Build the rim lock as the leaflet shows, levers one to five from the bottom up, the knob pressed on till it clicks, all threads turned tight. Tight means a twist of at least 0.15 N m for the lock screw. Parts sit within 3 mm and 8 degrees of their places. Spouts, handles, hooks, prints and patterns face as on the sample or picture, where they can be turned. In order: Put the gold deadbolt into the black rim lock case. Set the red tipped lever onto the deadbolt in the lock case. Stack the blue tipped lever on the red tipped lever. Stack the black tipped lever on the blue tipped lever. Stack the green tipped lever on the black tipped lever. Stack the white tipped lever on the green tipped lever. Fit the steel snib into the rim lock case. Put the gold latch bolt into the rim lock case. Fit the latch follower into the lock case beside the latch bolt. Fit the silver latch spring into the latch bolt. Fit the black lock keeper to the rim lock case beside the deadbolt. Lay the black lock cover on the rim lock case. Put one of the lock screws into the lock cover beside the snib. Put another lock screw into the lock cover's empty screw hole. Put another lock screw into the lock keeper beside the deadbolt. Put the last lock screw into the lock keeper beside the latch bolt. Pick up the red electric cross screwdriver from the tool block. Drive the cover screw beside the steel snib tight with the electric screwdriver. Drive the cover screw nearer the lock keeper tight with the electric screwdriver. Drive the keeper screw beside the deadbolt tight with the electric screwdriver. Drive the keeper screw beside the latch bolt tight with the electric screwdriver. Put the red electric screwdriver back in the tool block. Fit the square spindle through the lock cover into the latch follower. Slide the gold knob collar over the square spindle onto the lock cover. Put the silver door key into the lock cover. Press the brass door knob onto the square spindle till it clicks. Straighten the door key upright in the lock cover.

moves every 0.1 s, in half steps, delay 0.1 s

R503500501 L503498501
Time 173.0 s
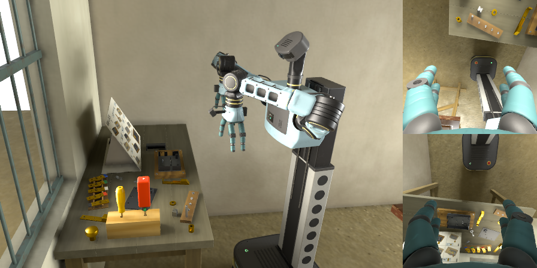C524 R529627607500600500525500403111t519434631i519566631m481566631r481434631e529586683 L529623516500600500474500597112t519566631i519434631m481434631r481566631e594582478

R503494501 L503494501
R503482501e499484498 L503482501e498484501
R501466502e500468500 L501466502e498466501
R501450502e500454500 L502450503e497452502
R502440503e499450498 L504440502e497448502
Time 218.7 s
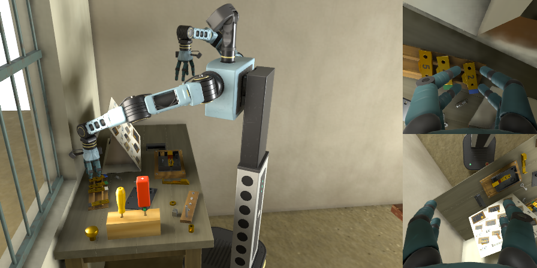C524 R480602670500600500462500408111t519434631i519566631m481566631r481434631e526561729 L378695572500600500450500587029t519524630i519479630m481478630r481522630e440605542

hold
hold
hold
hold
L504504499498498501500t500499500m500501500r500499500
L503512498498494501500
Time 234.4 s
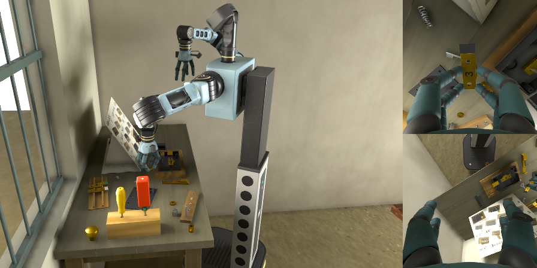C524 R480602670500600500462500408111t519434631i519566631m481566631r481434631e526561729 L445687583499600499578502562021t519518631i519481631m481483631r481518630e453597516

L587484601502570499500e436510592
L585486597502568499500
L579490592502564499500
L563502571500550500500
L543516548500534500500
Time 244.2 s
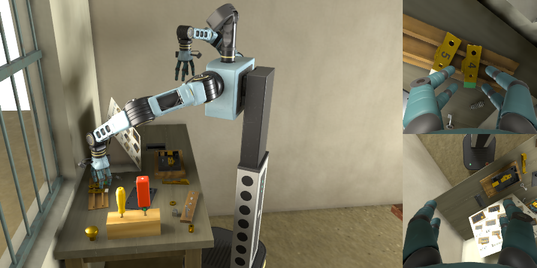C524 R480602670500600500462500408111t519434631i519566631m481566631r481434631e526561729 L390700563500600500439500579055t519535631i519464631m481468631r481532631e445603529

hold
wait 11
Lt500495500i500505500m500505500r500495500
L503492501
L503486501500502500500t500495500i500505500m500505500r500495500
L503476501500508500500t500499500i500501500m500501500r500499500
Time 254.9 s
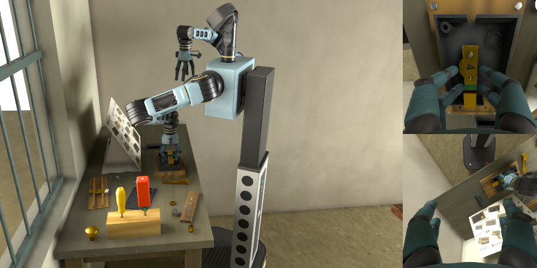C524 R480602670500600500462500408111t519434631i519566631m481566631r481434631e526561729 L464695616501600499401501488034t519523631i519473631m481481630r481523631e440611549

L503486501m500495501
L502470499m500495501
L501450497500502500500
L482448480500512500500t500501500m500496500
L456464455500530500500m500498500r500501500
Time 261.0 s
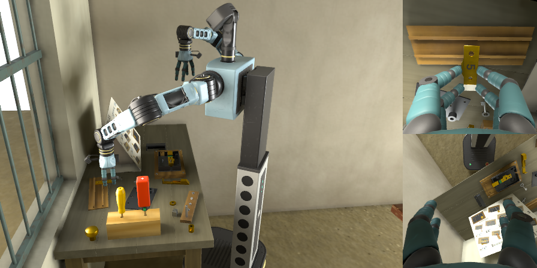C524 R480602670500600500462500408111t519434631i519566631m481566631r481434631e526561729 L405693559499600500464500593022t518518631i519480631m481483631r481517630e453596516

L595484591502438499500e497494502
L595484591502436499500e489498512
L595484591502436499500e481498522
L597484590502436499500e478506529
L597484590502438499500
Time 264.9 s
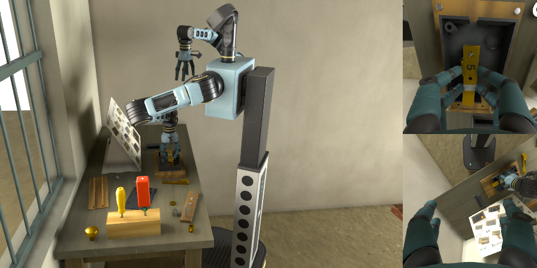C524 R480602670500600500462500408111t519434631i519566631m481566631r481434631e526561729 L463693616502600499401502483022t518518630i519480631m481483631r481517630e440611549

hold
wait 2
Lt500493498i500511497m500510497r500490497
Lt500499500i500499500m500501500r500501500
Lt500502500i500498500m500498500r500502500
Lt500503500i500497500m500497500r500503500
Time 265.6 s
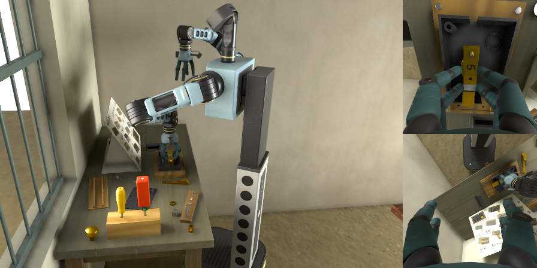C524 R480602670500600500462500408111t519434631i519566631m481566631r481434631e526561729 L464693616502600499401502483026t518520631i519478631m481481631r481519631e440611549

hold
L502500499
Lt500501500i500501500m500497500r500502500
Li500501500
L502496499t500501500r500502500e498492504
L502488499
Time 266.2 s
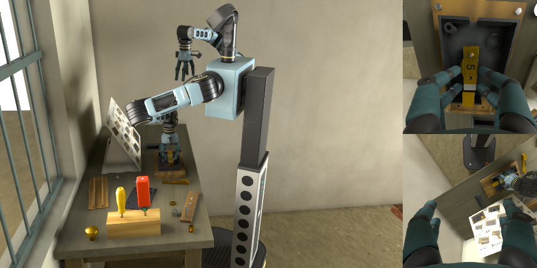C524 R480602670500600500462500408111t519434631i519566631m481566631r481434631e526561729 L464693615502600499401502483030t518523631i519477631m481477631r481523631e440611549

L502470499
L501450497500502500500i500499500
L501448476502512499500t501502500i500498500m500498500r500502500
L502462437507532496500
L502480401512548492500
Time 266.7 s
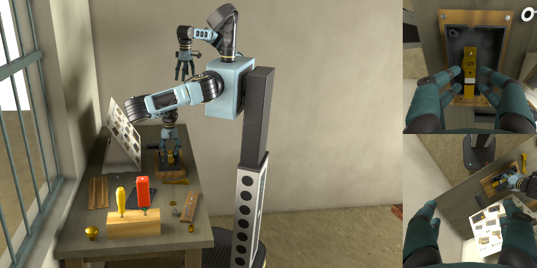C524 R480602671500600500462500408111t519434631i519566631m481566631r481434631e526561729 L464685612503600500400503491033t519524631i519476631m481476631r481524631e440606542

L503492381516560492500t500501500
L505498375518564491500
L505502375518564491500
L505502375516564492500
L506502377516564492500
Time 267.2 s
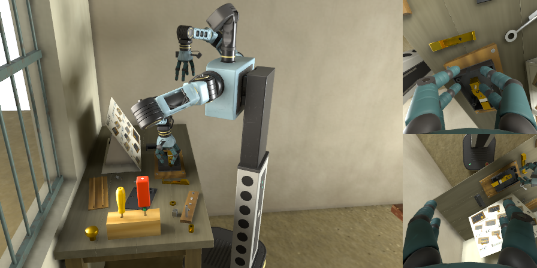C524 R480602670500600500462500408111t519434631i519566631m481566631r481434631e526561729 L464684584512599511408507538034t519525631i519475631m481475631r481525631e460597510

L505502375516566492500
L503502376515566490500
L502502375515566490500e615482456
L505502375515566490500e598484467
L511504378515566490500e580486479
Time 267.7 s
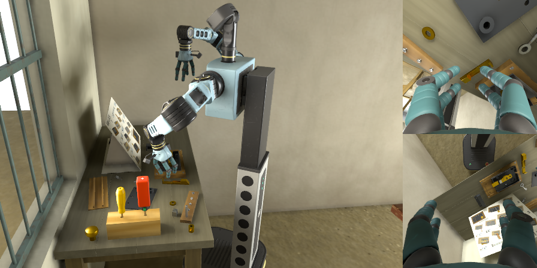C524 R480602670500600500462500408111t519434631i519566631m481566631r481434631e526561729 L465685557526596514438505578034t519525631i519475631m481475631r481525631e487591495

L518506378514568489500e559484488
L528508382510568486500e542486494
L537510385506568484500e528486496
L548510390504568483500e519488500
L553510394502566482500e512484500
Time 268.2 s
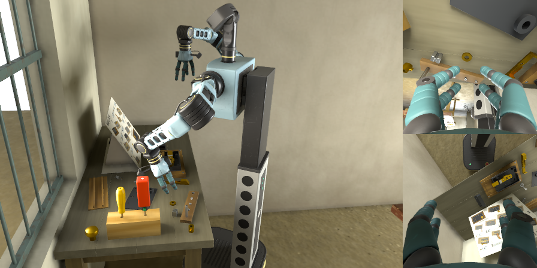C524 R480602670500600500462500408111t519434631i519566631m481566631r481434631e526561729 L472687530541591506484501599034t519525631i519475631m481475631r481525631e498588493

L550512405501560483500e507488500
L541514421498550487500e498492501
L531518444498538489500e493496500
L517520467498522494500
L508516487
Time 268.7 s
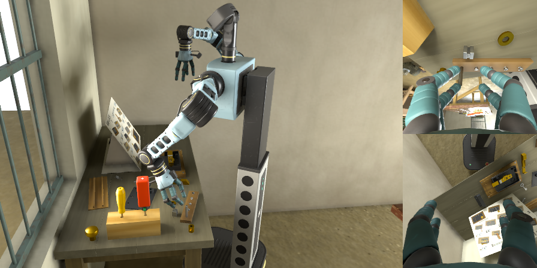C524 R480602670500600500462500408111t519434631i519566631m481566631r481434631e526561729 L480690514549587491519500598034t519525631i519475631m481475631r481525631e498586493

hold
L503502501
L503500501
hold
hold
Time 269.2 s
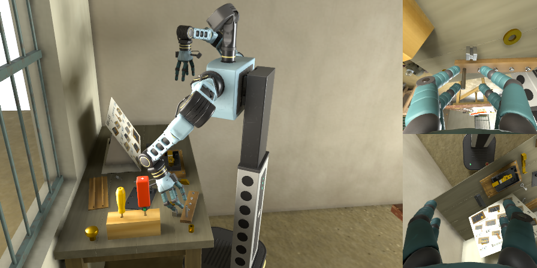C524 R480602670500600500462500408111t519434631i519566631m481566631r481434631e526561729 L481691513549586490520500598034t519525631i519475631m481475631r481525631e497586493

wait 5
L502498503
hold
hold
hold
L502508503
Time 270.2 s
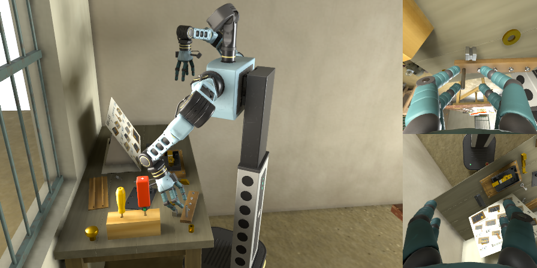C524 R480602670500600500462500408111t519434631i519566631m481566631r481434631e526561729 L480691513549586490520500598034t519525631i519475631m481475631r481525631e497586493

L502516503
L501532504
L499542503e453510509
L499540503e453508509
L501530502e467506507
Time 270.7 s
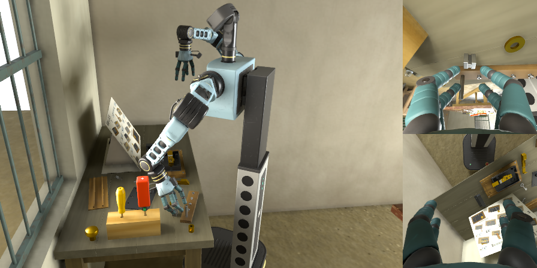C524 R480602670500600500462500408111t519434631i519566631m481566631r481434631e526561729 L480698514550586490520500598034t519525631i519475631m481475631r481525631e489589495

L501516502e482504505
hold
hold
Lt500495500i500505500m500505500r500495500
hold
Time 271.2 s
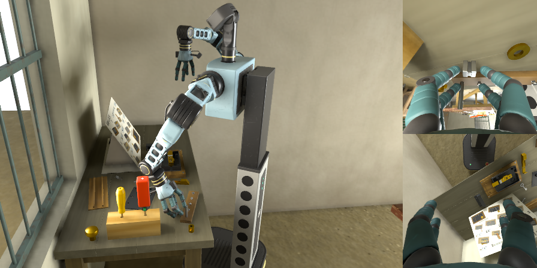C524 R480602670500600500462500408111t519434631i519566631m481566631r481434631e526561729 L480701514549586490520500598032t519524631i519476631m481476631r481524631e487589495

Lt500495500i500505500m500505500
Lt500495500i500505500m500505500r500495500
Lt500496500i500505500m500505500
Lt500496500i500505500m500505500r500495500
Lt500501500i500500499m500505500r500495500
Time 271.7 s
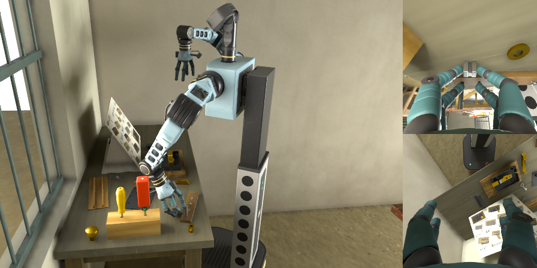C524 R480602670500600500462500408111t519434631i519566631m481566631r481434631e526561729 L480701514549586490520500598019t519518631i519482632m481484631r481517631e487589495

Lt500501500i500500499m500505500
Lm500505500r500495500
Lm500505500r500495500
Lm500505500
Lm500505500r500495500
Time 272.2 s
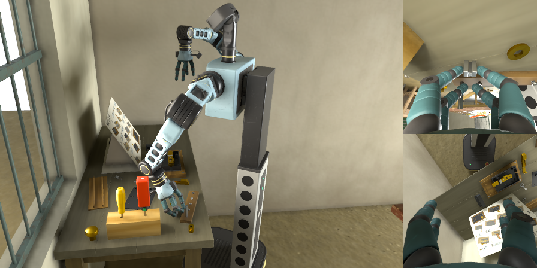C524 R480602670500600500462500408111t519434631i519566631m481566631r481434631e526561729 L480701514549586490520500598021t519519631i519482631m481491631r481510631e487589495

Li500499500m500505500r500495500
Lr500495500
Lt500497499i500503499m500503498r500498499
Lt500494498i500509498m500508496r500493496
Lt500491497i500513496m500513493r500488494
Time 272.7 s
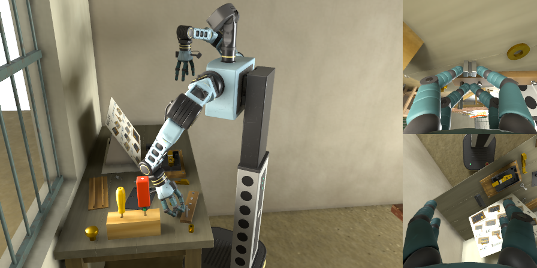C524 R480602670500600500462500408111t519434631i519566631m481566631r481434631e526561729 L480701514549586490520500598019t519517631i519482631m481494631r481507631e487589495

Li500513496r500488494
L503498501
L503490501m500512494
L502480503
L501462509501500502500
L501452521499498503500
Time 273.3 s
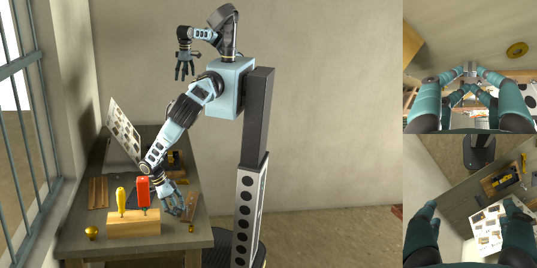C524 R480602670500600500462500408111t519434631i519566631m481566631r481434631e526561729 L480698514549587490520500598017t519517630i519483631m481495630r481506630e490588494

L499456553501494504500
L494468585501490509500
L490476609502488511500
L489480619502486511500
L490480624502484511500
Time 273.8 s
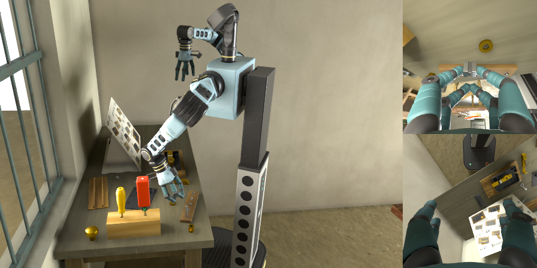C524 R480602670500600500462500408111t519434631i519566631m481566631r481434631e526561729 L478691530544589493514501599017t519517630i519483631m481495630r481506630e489587495

L491482623502484511500
L491482623503484512500
L491482623503484512500
L490480624503484512500
L490480624500484512500
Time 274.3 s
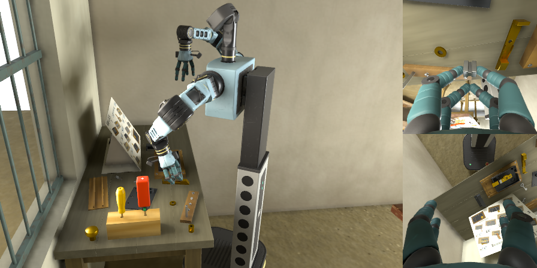C524 R480602670500600500462500408111t519434631i519566631m481566631r481434631e526561729 L475687557537593498503501600017t519517630i519483631m481495630r481506630e475593500

L490480624500484512500
L490482621500484512500e407530570
L492482615500486512500e412526577
L491486604502486511500e423518579
L494500578501490509500e444520565
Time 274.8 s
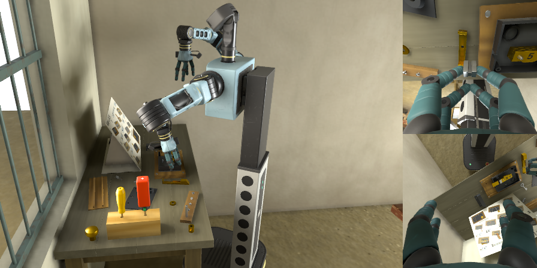C524 R480602670500600500462500408111t519434631i519566631m481566631r481434631e526561729 L472683584528596501491501600017t519517630i519483631m481495630r481506630e455600515

L497516550e464518547
L501524523
L501520509501498502500
L502512499
hold
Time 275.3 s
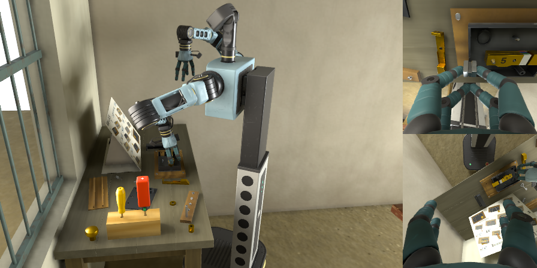C524 R480602670500600500462500408111t519434631i519566631m481566631r481434631e526561729 L471686593526597503487501599017t519517630i519483631m481495630r481506630e450603522

hold
hold
hold
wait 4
L501504502501500497500
L500508500
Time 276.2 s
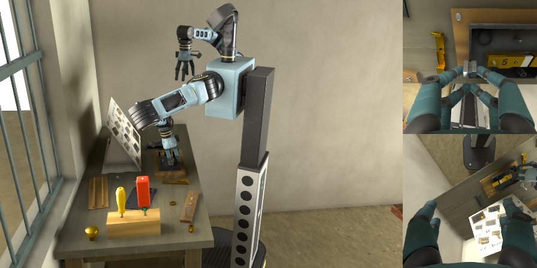C524 R480602670500600500462500408111t519434631i519566631m481566631r481434631e526561729 L471687593526597503487500599017t519517630i519483631m481495630r481506630e450603522

L503512501501500497500
L504510499
L507506500501500497500
L504502499501500494500
L502502499503500486500
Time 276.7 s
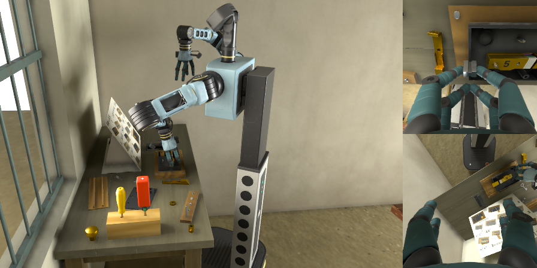C524 R480602670500600500462500408111t519434631i519566631m481566631r481434631e526561729 L472689593528596503487500599017t519517630i519483631m481495630r481506630e450604522

L496500498502500477500
L492500498503500472500
L490500499504500469500
L493498500504500473500
L496498501504500481500
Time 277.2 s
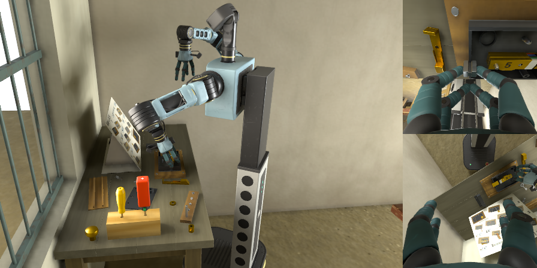C524 R480602670500600500462500408111t519434631i519566631m481566631r481434631e526561729 L470689593547588506487501599017t519517630i519483631m481495630r481506630e450605522

hold
hold
Li500513495
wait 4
L502500499
hold
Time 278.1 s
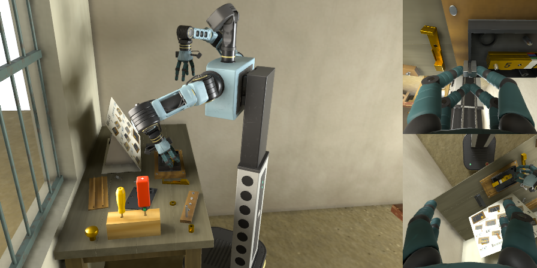C524 R480602670500600500462500408111t519434631i519566631m481566631r481434631e526561729 L470689593551586507487500599017t519516630i519483631m481495630r481506630e450605522

hold
L502504499
L502510499
L502518499
L500520500
